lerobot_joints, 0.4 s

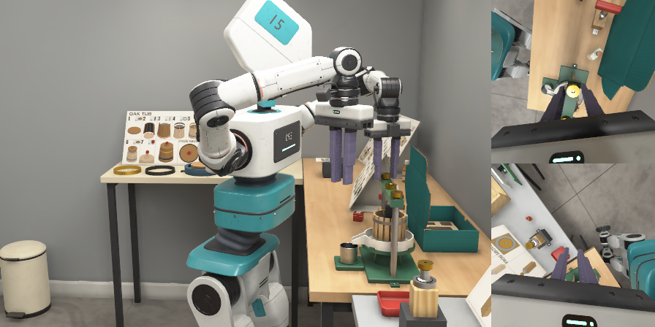R joints 149 53 -124 93 -57 104 -33, 410 -330 352, 0 -1 -100, -93 38 -1, 22. L joints 125 36 -105 106 -61 89 18, 404 140 253, 0 0 -100, 74 67 0, 40. Torso joints 384. Base. Camera 782 -1581 679, -43 88 -22, 90 44 -1
{"right_j1.pos": 149.2, "right_j2.pos": 52.6, "right_j3.pos": -124.0, "right_j4.pos": 93.4, "right_j5.pos": -56.8, "right_j6.pos": 104.5, "right_j7.pos": -33.3, "right_grip.pos": 17, "left_j1.pos": 125.3, "left_j2.pos": 36.1, "left_j3.pos": -104.8, "left_j4.pos": 106.2, "left_j5.pos": -61.1, "left_j6.pos": 89.0, "left_j7.pos": 18.1, "left_grip.pos": 32, "t1.pos": 384.3, "forward.pos": 0.0, "left.pos": 0.0, "turn_left.pos": 0.0}

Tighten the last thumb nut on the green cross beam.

{"right_j1.pos": 149.1, "right_j2.pos": 52.7, "right_j3.pos": -124.0, "right_j4.pos": 93.6, "right_j5.pos": -56.9, "right_j6.pos": 104.4, "right_j7.pos": -33.3, "right_grip.pos": 17, "left_j1.pos": 131.5, "left_j2.pos": 34.3, "left_j3.pos": -112.7, "left_j4.pos": 106.3, "left_j5.pos": -57.1, "left_j6.pos": 84.1, "left_j7.pos": 64.8, "left_grip.pos": 32, "t1.pos": 385.3, "forward.pos": 0.0, "left.pos": 0.1, "turn_left.pos": 0.0}
